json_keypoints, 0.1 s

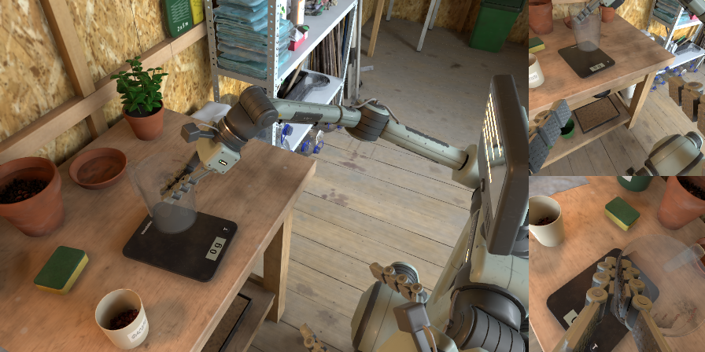R 678 242 182, 52 52 -68, 73 -68 4, 5. L 301 336 246, 75 -50 -42, -42 -86 28, 116. Camera 269 625 749, 33 -63 -70, -88 -47 1
{"right": {"points": [615.3, 179.9, 263.5, 668.7, 250.8, 181.9, 687.0, 233.8, 182.8]}, "left": {"points": [210.5, 396.0, 296.8, 272.5, 276.9, 265.5, 329.6, 394.2, 227.4]}}

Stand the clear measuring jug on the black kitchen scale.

{"right": {"points": [607.6, 203.9, 255.4, 662.5, 273.4, 173.8, 677.2, 259.9, 174.6]}, "left": {"points": [210.3, 396.2, 296.8, 272.1, 276.9, 265.7, 329.5, 394.2, 227.5]}}
